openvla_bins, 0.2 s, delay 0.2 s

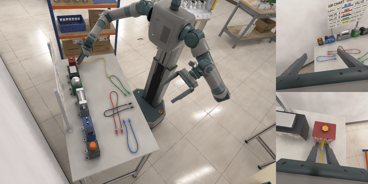R -551 -277 1544, -59 65 49, -38 -75 54, 30. L 174 3 983, -81 56 15, -36 -69 63, 128. Base. Camera 1153, 16 -62 -76

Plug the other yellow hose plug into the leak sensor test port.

146 118 118 132 111 107 59 128 128 128 128 128 128 255 128 128 128
